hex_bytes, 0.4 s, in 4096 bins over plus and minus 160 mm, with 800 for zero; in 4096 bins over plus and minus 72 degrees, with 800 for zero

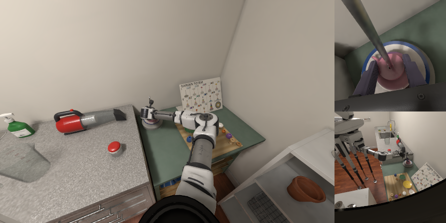R -127 595 668, 0 68 73, 100 0 0, 43. Base. Head 14 40. Camera 691, 0 65 76, 100 0 0

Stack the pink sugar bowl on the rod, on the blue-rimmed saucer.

7FB80B803800800800784800800800800800
